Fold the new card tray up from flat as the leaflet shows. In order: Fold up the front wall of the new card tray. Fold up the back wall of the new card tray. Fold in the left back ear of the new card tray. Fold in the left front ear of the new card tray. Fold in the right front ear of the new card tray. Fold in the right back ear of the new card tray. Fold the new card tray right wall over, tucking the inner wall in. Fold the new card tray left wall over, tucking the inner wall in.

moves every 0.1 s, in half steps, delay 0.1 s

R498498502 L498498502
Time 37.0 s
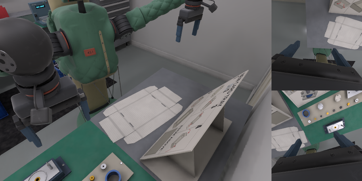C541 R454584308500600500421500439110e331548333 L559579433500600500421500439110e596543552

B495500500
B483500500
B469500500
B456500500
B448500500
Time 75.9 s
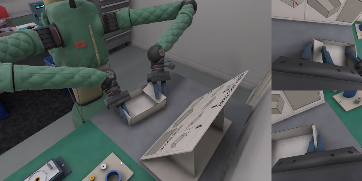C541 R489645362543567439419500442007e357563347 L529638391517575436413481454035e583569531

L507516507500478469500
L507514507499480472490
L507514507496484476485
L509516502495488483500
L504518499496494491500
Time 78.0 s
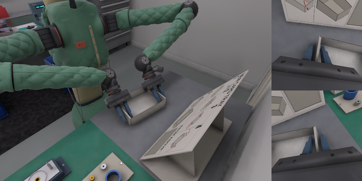C541 R489642362544565439419500441030e357563348 L532643391545566439420500441031e581569520

R493440505507498507520 L495440507507500505520
R489428506516500511500e482454513 L498428513514500512500
R482422503523500516520e477450517 L501422518522500518520
R476418500526500522500 L506418523526500522500
R469420500529500523510 L507418527529500523510
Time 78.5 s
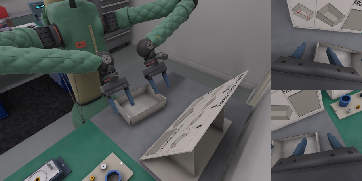C541 R486625363538577449420500441070e351551351 L532625395538577449420500441071e579557525

R467432498528500521500 L510430531528500521500
R469442498526500520500 L510442531526500520500e494478513
R475458498519500515500 L506458523521500514500e494484503
R482474501512500510500 L503472516514500510500e497492496
R490488500507500507500 L502488510507500505500
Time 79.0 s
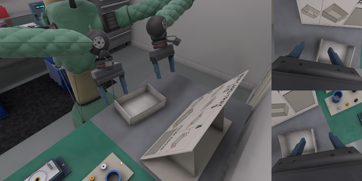C541 R478609363523592469420500440080e342544355 L534609402523592469419500441081e577548532

hold
hold
hold
hold
hold
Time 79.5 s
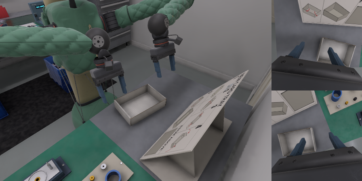C541 R478608362522593470420500440080e342543355 L535609402522593470420500441081e577548532

L498498500
hold
hold
hold
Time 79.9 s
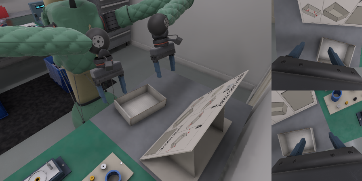C541 R478608362522593470420500440080e342543355 L534609402522593470420500441081e577548532

L498498502
done
